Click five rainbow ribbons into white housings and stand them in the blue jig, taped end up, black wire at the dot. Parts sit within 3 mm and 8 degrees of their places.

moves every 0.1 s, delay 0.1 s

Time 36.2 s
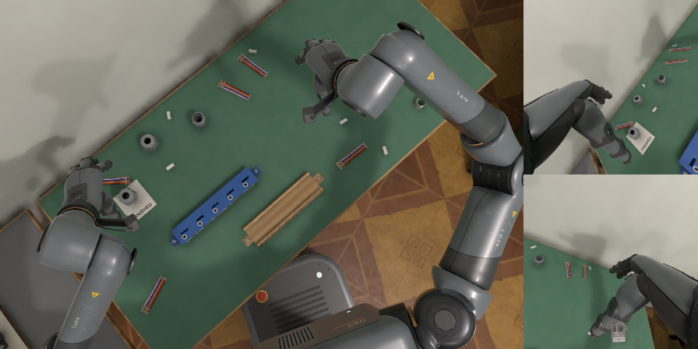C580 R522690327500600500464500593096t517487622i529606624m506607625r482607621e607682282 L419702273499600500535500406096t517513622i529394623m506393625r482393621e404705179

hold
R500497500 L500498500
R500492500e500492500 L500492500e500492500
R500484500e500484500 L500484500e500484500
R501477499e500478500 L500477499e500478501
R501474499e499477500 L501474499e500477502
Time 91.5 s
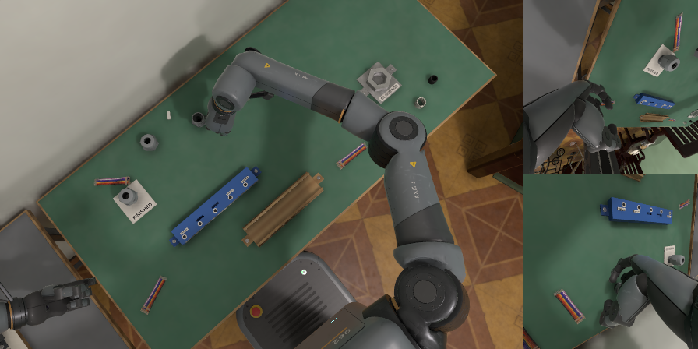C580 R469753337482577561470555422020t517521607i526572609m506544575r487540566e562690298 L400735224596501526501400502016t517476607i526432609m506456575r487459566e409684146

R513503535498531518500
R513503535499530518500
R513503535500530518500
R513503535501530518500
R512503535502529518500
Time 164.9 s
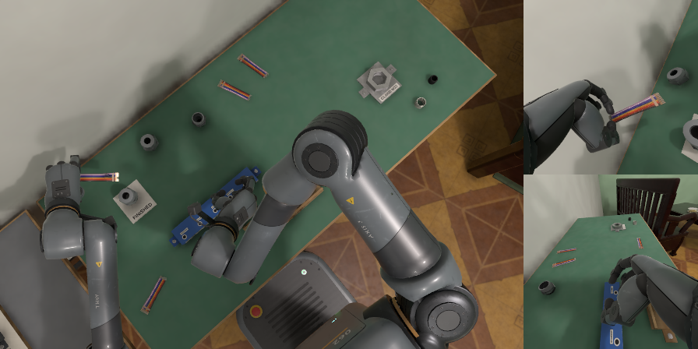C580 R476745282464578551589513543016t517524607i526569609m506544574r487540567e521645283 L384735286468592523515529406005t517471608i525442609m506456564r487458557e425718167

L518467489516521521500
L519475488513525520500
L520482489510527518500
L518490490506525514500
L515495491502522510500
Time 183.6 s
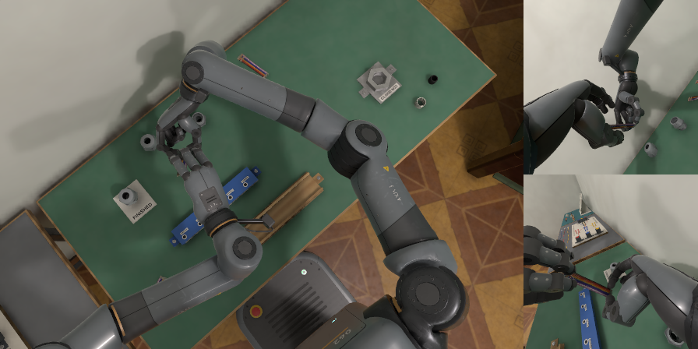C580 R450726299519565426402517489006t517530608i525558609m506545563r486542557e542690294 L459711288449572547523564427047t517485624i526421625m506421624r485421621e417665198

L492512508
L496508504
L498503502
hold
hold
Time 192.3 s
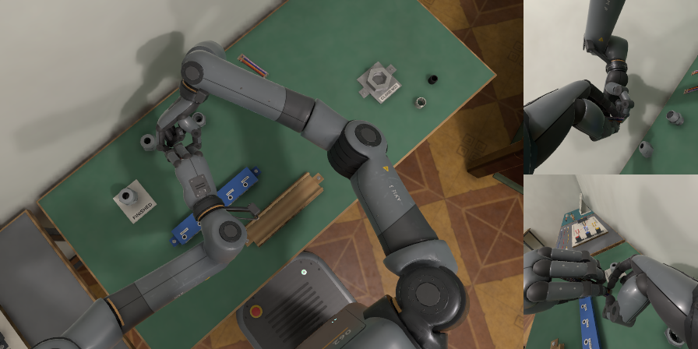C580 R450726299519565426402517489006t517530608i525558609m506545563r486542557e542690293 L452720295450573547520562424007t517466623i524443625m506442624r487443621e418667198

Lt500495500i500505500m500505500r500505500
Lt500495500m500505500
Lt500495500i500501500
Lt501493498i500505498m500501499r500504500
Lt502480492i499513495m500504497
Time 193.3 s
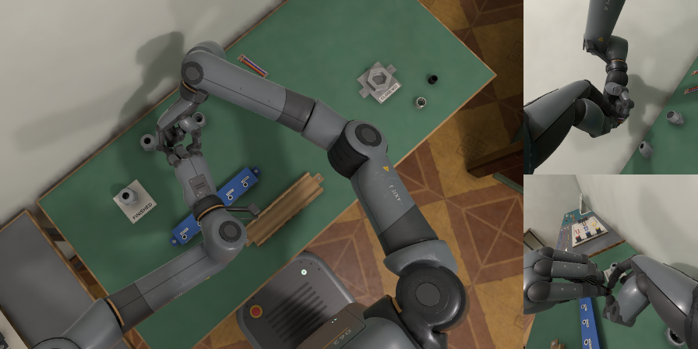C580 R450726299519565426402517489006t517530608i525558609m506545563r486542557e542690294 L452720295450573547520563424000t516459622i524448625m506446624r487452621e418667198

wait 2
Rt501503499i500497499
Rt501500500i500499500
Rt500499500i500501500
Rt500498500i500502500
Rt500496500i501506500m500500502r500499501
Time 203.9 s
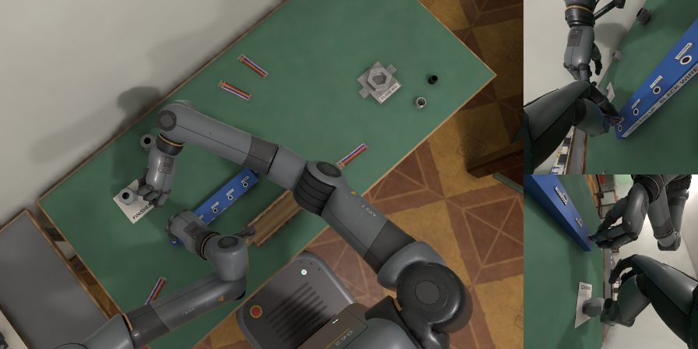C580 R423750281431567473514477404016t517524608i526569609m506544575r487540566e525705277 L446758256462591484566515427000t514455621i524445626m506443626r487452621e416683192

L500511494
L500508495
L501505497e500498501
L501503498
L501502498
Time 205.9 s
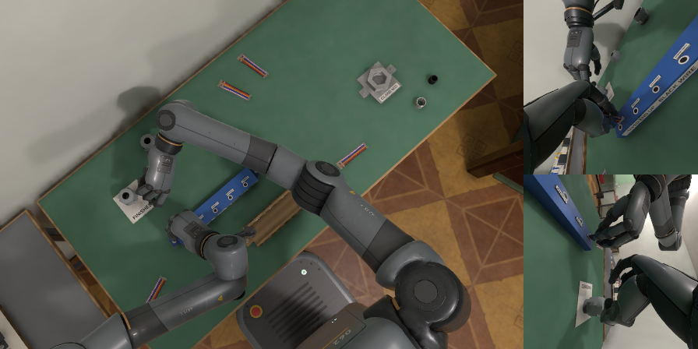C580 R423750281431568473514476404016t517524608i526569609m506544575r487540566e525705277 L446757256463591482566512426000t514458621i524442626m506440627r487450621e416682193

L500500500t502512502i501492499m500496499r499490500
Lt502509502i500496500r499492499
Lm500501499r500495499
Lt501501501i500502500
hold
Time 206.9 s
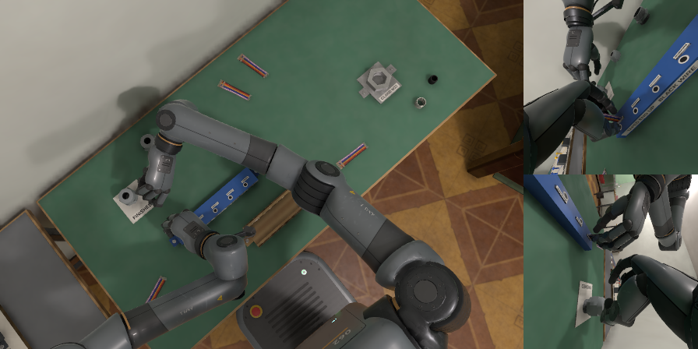C580 R423750281431568473514476404016t517524608i526569609m506544575r487540566e525705277 L446757256463591482566512426016t517469624i525437625m506437625r486436621e416682193

L502488502t500513500i501488500m500487500r499489500
L503481503r499490500
L505472504m500495500
L506465505i500498500e499483503
L500460504e497479499
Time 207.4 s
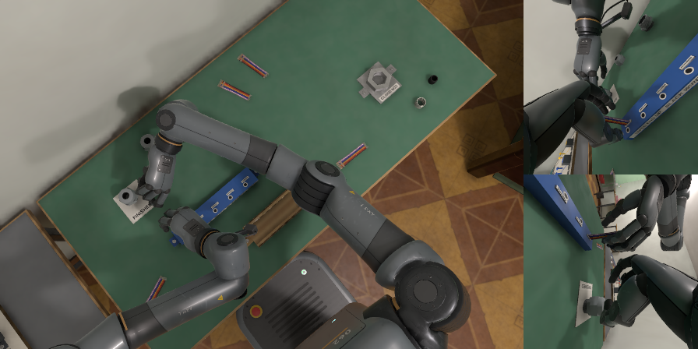C580 R423750281431568473514476404019t517522608i526571610m506544575r487540566e525705277 L448749257463591482566512426042t516482624i526425625m506424625r485424621e415679193

R500499499 L491458501e493476490
R500493497499502498500 L477459494e487474476
R500485494496505496500 L465462488
R501474489493510492500 L456466482
R502464483490514489500 L451469480
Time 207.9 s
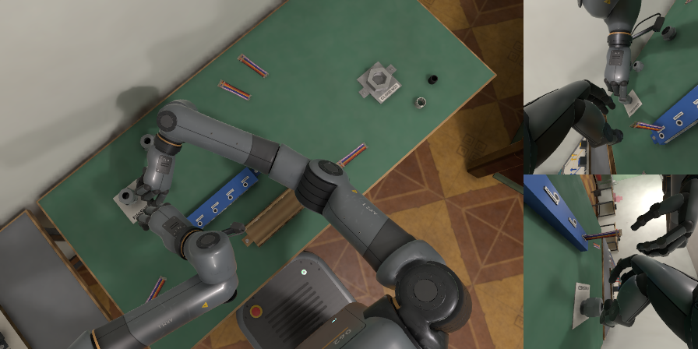C580 R423747280432569474510474404019t517522608i526571610m506544575r487540566e527706278 L439727256463591482566512426043t516483624i526424625m506424625r485423621e410666183

R502458478488519486500 L448474478e493477441
R502457474486523484500 L447477476e500478442
R503463472485526483500 L445480475
R503470471485528482500e524501509 L445482474
R502478470486529483500 L444487473
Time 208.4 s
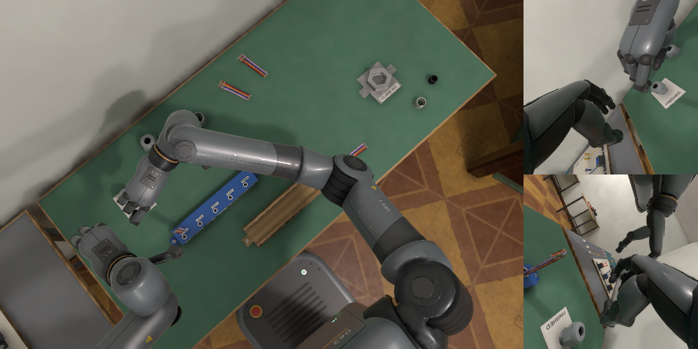C580 R424727269445581481466457417019t517522608i526571610m506544575r487540566e542712282 L411713243463591482566512426043t516483624i526424625m506424625r485423621e408654152

R502485470487529484500 L444491472
R503493470488530484500 L444497471
R503500470490531484500e499514489 L445500472
R503507470492532485500 L451505475
R503513470493533485500 L458507478
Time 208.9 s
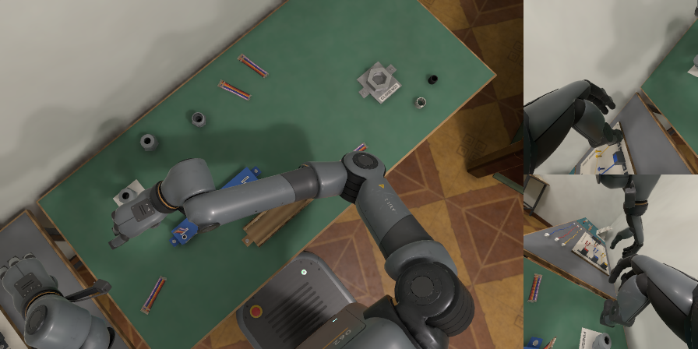C580 R427721253464592487417462459019t517522608i526571610m506544575r487540566e547714283 L381709228463591482566512426043t516483624i526424625m506424625r485423621e416650129

R503521471495533486500 L470507484
R503528471497533486500 L482506491
R503537472498534486500e478513472 L492503496
R503543473499533487500e476500484
R503549475501530489500e478498486
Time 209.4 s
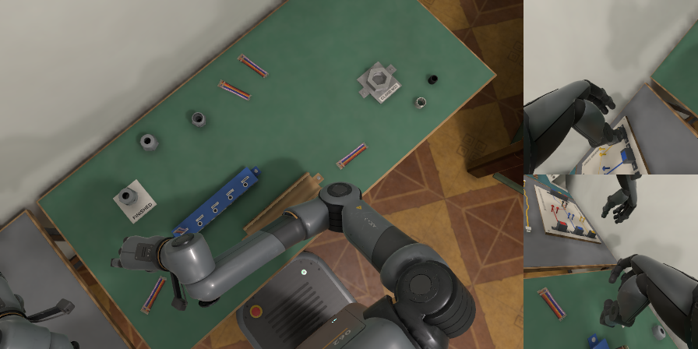C580 R429734237484599494403486520019t517522608i526571610m506544575r487540566e538724268 L367713220463591482566512426043t516483624i526424625m506424625r485423621e418650124

R503551479502526491500e481505477
R503546483502520493500e487509474
R503537488501514495500e492508479
R502525494501508497500
R501515498500504499500
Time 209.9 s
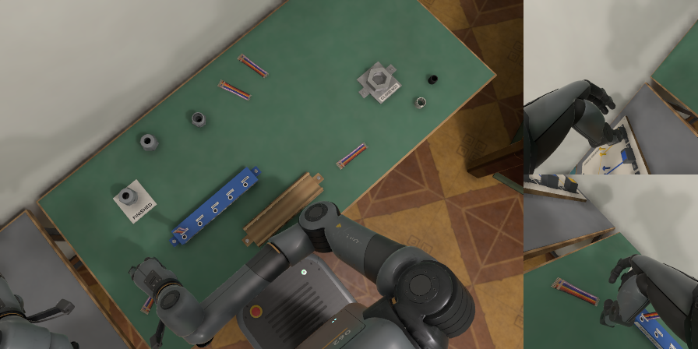C580 R431758227499600500419499559019t517522608i526571610m506544575r487540566e530726258 L367713220463591482566512426043t516483624i526424625m506424625r485423621e418650124

R500506499
hold
hold
hold
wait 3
R501503500
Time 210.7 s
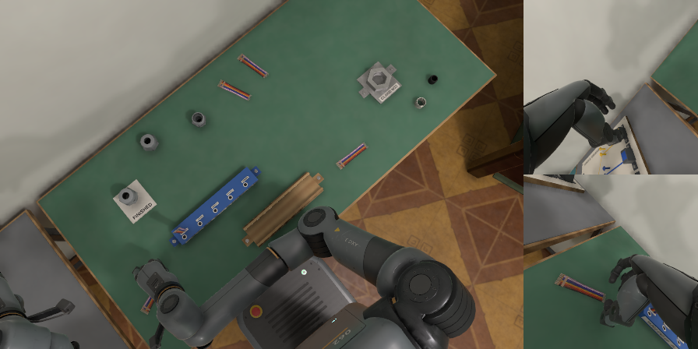C580 R431762226500600500421500562019t517522608i526571610m506544575r487540566e530727256 L367713220463591482566512426043t516483624i526424625m506424625r485423621e418650124

R501506501
R501510501
R500512501500499499500
R500512501
R500510500500500500500
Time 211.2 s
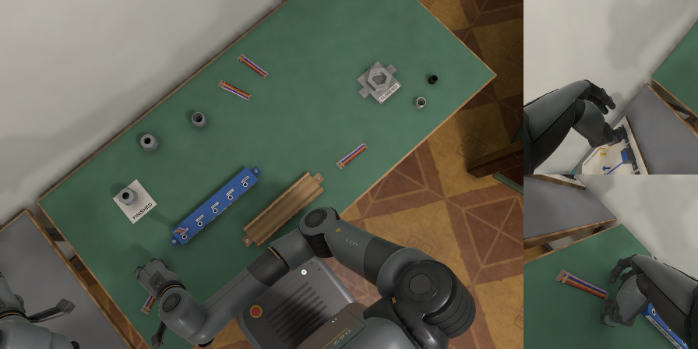C580 R432766226500600500421500561019t517522608i526571610m506544575r487540566e531728256 L367713220463591482566512426043t516483624i526424625m506424625r485423621e418650124

R501507500
R501504500
hold
hold
Rt500503500i500497500
Rt500505500i499495500
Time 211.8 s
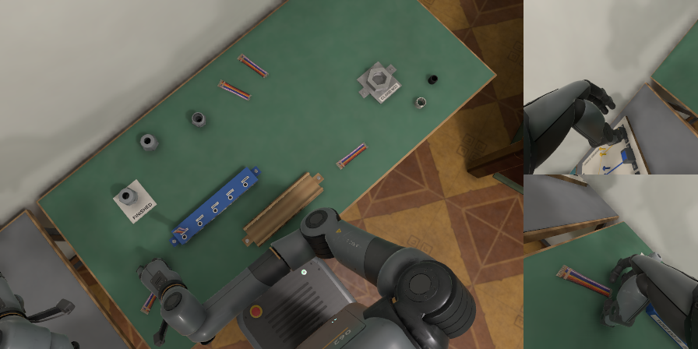C580 R432769226500600500421500561019t517522608i526571609m506544575r487540566e531728255 L367713220463591482566512426043t516483624i526424625m506424625r485423621e418650124

hold
Ri499495500
Ri499495500
Rt500502500i499495500
Rt500502500i499495500
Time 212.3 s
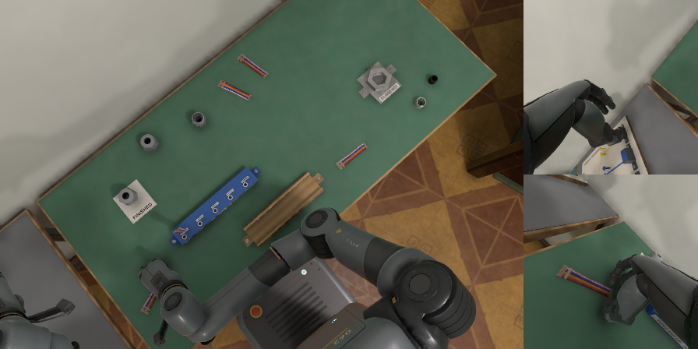C580 R432769226500600500421500561010t517527608i525563609m506544575r487540566e531728255 L367713220463591482566512426043t516483624i526424625m506424625r485423621e418650124

Rt500503500i499495500
Rt500503500i500495500
Rt500504500i500495500
Rt500499500i500499500
Rt500501499i500498498m500500499
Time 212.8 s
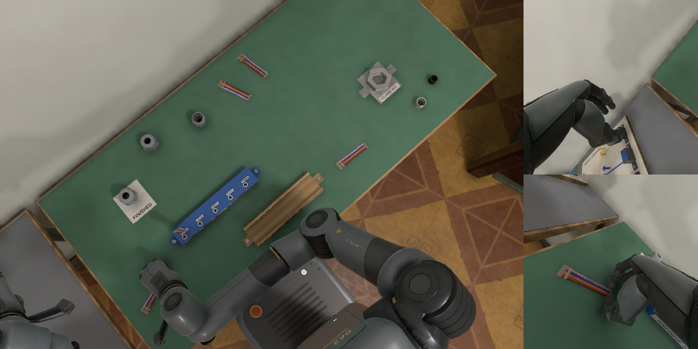C580 R432769226500600500421500561005t517529608i525558610m506544575r487540566e531728255 L367712220463591482566512426043t516483624i526424625m506424625r485423621e418650124

Rt501504498i500496497m500500497r500500497
Rt501505498i500495497
Rt501506498m500500497r500500497
Ri500494497m500500497r500500497
Rm500500497r500500497
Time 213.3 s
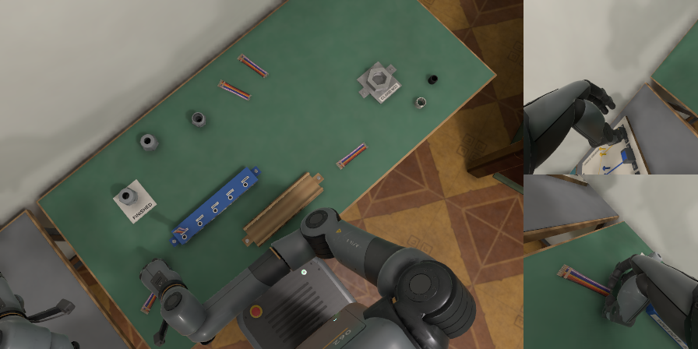C580 R432769226500600500421500561005t517529607i525558609m506544572r487540564e531728255 L367713220463591482566512426043t516483624i526424625m506424625r485423621e418650124

Rm500500497r500500497
hold
Rm500500497r500500497 Lt500502500i500498500m500498500r500498500
R500500501
R500498501 L500499501
R499494501m500500497r500501499 L503497505500499498500
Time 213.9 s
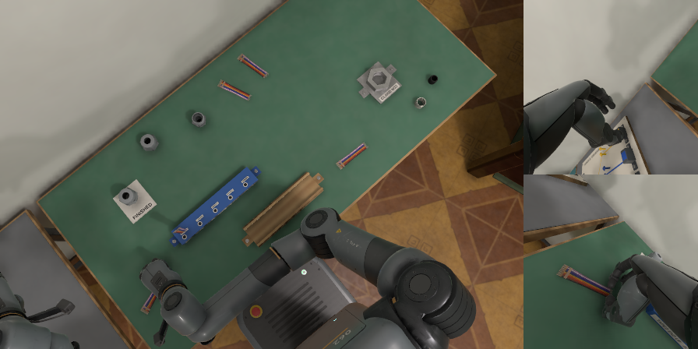C580 R432769226500600500421500561005t517529607i525558609m506544567r487540559e531728255 L367713220463591482566512426045t516484624i526423625m506422625r485422621e418650124

R499489501 L507494512500497496500
R500481504501503502500 L514489522500496492500
R501472509502506505500m500501499r500501499e500496506 L520485531500495489500e488497528
R502463518504511509500e501496509 L526483539499493486500
R503458526505515513500e503497508 L530482544499492485500
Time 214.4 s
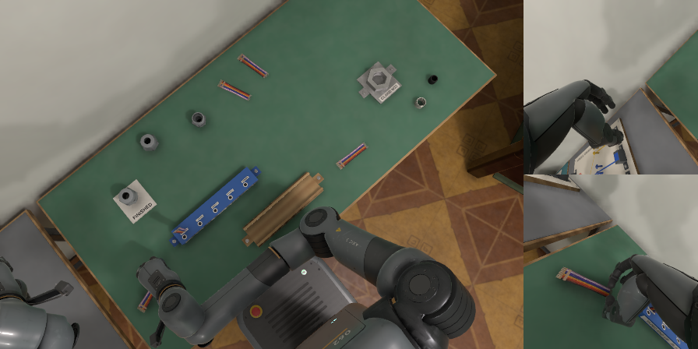C580 R432761228497600502424497564005t517529608i525558609m506544564r487541557e531727257 L373709229474595481571505430046t516485624i526422625m506422625r485421621e415650132

R503457533506519517500e505499507 L532485547499492484500
R504457537506522520500e506499507 L533487546499492483500
R505461539505524522500e507500506 L535490546498491483500
R505465540503524524500e508501505 L535492545498491483500
R506472541502523525500e510503504 L536496545498492484500
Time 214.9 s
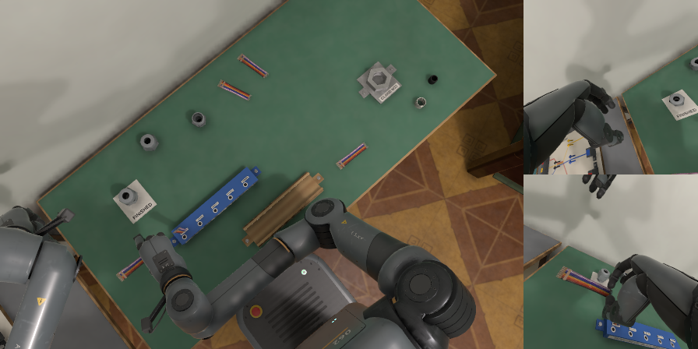C580 R432738247468593517457470585006t517529608i525558609m506545563r487542557e534726261 L391701254508597477579480442046t516485624i526422625m506422625r485421621e409648159

R506478541500522526500e510504503 L537498544498492484500
R506485541498521527500e512505502 L538502541498492484500
R505490540497520528500 L537504538498492485500
R505496536497517526500 L533509530498494487500
R505501530497513522500 L528515521498495490500
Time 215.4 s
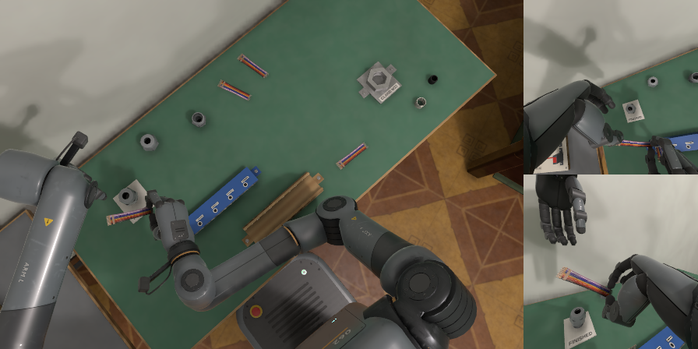C580 R434726270438570535512465593006t517529608i525558609m506545563r487542557e540729262 L412701277540589477577454456046t516485624i526422625m506422625r485421621e413650185

R503503521498509516500 L522519510499497494500
R501503512499506510500 L517520501
R501502505499503505500 L513519496
L510517494
R500500500 L507513496
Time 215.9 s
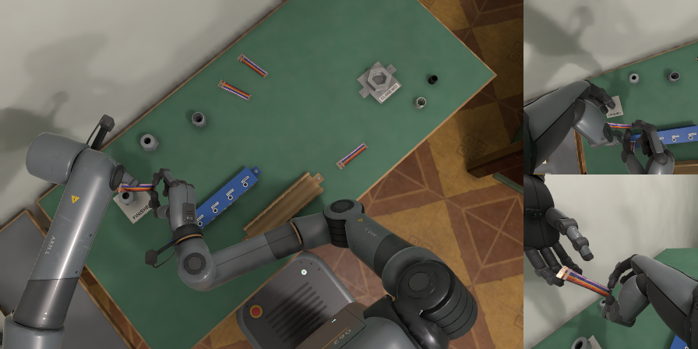C580 R435726281428554543535475590006t517529608i525558609m506545563r487542557e544731261 L424710282550584477574445460046t516485624i526422625m506422625r485421621e415655192

L505508498
hold
L501501499
Le500497498
hold
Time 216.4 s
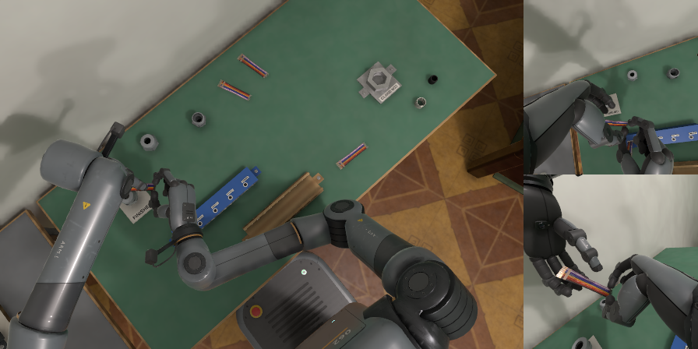C580 R435726281428554543535475590006t517529608i525558609m506545563r487542557e544731261 L426714281550584477574445460046t516485624i526422625m506422625r485421621e414656190

hold
L500500500
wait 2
L501501500t500496500i500503500m500503500r500502500
L502503499500500499500t500491500i499509500m500509500r501508500
L503506498t500487500i499512500m500512500r501511500
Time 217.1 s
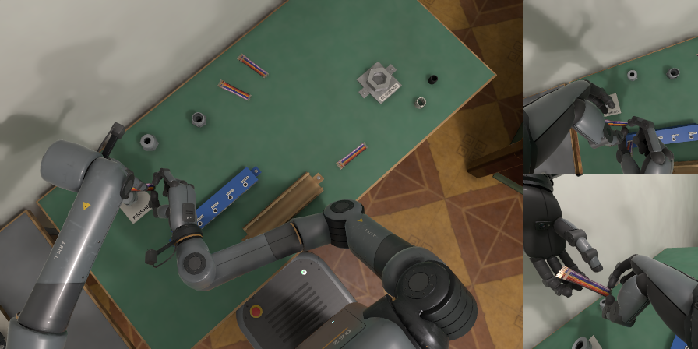C580 R435726281428554543535475590006t517529608i525558609m506545563r487542557e544731261 L426714281550584477574445460045t516484624i526423625m506422625r485422621e414656190

L504508497501501500500t500488500i499512500m500513500r501511500
L505509497t501495499i500503499m500502499r501508500
L505509497500501500500t502485495i499509497m500505498r501506500
L503507498500501500500t500498500i500502500m500502500r500503500
L502505499t501492498i499506499m500504499
